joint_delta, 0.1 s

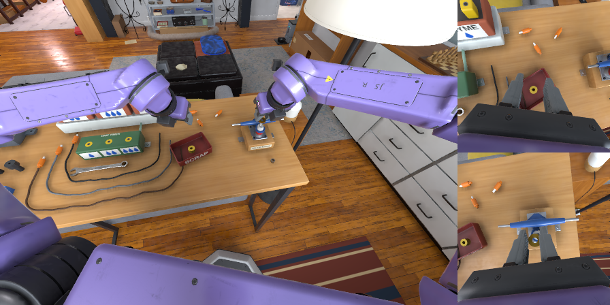R joints 122 28 69 101 77 70 28, 572 -2 134, 42 19 -89, 41 -91 0, 24. L joints 134 64 64 128 58 91 36, 500 242 144, 50 0 -86, -1 -100 0, 40. Torso joints 736. Base. Head 10 54. Camera 143 43 515, 57 8 -82, 17 -99 2

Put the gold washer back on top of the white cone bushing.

R485493491488488485510477 B500500500
